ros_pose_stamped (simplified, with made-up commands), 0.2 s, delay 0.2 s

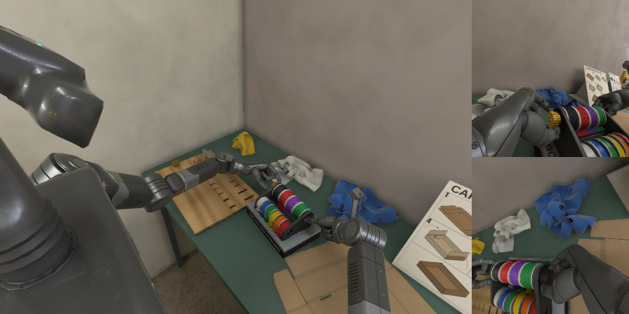R 562 26 99, -21 86 -47, 80 -12 -58, 15, tips 14 25 124, 15 67 125, 7 43 64, -10 41 57, -21 40 52. L 586 219 98, 4 -88 -48, -94 13 -33, 15, tips 15 -25 124, 15 -67 126, 7 -44 64, -10 -42 57, -22 -41 52. Base. Camera 71 -235 741, 48 64 -60, 79 -61 -3
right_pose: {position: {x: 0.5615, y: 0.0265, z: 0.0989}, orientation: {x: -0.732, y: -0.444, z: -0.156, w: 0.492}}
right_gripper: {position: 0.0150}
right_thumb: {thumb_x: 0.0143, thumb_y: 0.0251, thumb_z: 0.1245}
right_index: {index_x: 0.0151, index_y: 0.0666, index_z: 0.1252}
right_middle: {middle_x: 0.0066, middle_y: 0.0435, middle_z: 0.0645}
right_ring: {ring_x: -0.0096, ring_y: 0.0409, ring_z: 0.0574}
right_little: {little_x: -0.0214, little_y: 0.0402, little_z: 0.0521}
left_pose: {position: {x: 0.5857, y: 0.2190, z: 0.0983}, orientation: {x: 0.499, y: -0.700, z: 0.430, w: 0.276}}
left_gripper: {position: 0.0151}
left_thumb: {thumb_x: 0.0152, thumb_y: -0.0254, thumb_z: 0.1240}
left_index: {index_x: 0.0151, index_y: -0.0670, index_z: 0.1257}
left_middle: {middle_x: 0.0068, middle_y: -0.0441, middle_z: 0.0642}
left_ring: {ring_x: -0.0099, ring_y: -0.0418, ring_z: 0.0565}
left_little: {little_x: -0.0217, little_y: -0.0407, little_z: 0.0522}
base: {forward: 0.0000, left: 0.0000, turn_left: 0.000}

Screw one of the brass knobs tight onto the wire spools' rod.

right_pose: {position: {x: 0.5621, y: 0.0261, z: 0.0985}, orientation: {x: -0.731, y: -0.454, z: -0.167, w: 0.482}}
right_gripper: {position: 0.0142}
right_thumb: {thumb_x: 0.0143, thumb_y: 0.0245, thumb_z: 0.1245}
right_index: {index_x: 0.0149, index_y: 0.0670, index_z: 0.1251}
right_middle: {middle_x: 0.0066, middle_y: 0.0435, middle_z: 0.0639}
right_ring: {ring_x: -0.0093, ring_y: 0.0407, ring_z: 0.0566}
right_little: {little_x: -0.0218, little_y: 0.0403, little_z: 0.0522}
left_pose: {position: {x: 0.5857, y: 0.2195, z: 0.0988}, orientation: {x: 0.505, y: -0.697, z: 0.422, w: 0.286}}
left_gripper: {position: 0.0144}
left_thumb: {thumb_x: 0.0156, thumb_y: -0.0247, thumb_z: 0.1241}
left_index: {index_x: 0.0153, index_y: -0.0670, index_z: 0.1257}
left_middle: {middle_x: 0.0068, middle_y: -0.0450, middle_z: 0.0626}
left_ring: {ring_x: -0.0100, ring_y: -0.0419, ring_z: 0.0561}
left_little: {little_x: -0.0213, little_y: -0.0407, little_z: 0.0523}
